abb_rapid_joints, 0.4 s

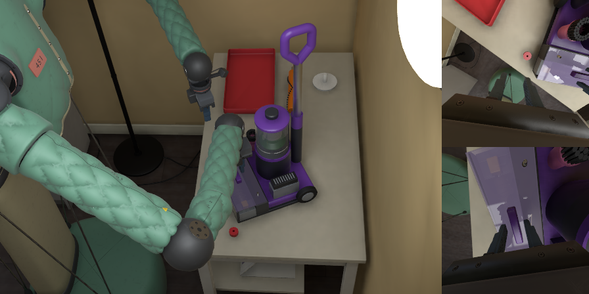R joints 61 26 -102 102 57 -73 -26, 597 22 87, 0 0 -100, 94 34 0, 36. L joints 35 54 -72 124 49 -84 87, 507 213 153, 0 0 -100, 34 -94 0, 36. Torso joints 865. Base. Camera 692 -1118 1652, -7 62 -78, 100 1 -8
T_ROB_R: MoveAbsJ [60.6,25.8,-101.5,101.8,57.1,-73.4,-26.1], vmax, fine, tool0;
T_ROB_R: g_MoveTo 35.9;
T_ROB_L: MoveAbsJ [35.5,53.7,-72.0,124.3,48.8,-84.2,87.5], vmax, fine, tool0;
T_ROB_L: g_MoveTo 36.0;
Set_torso [865.4];
Set_base [0.0,0.0,0.0];

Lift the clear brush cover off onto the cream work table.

T_ROB_R: MoveAbsJ [60.4,25.8,-101.6,101.5,57.0,-73.3,-26.2], vmax, fine, tool0;
T_ROB_R: g_MoveTo 0.0;
Set_base [0.1,0.0,0.0];
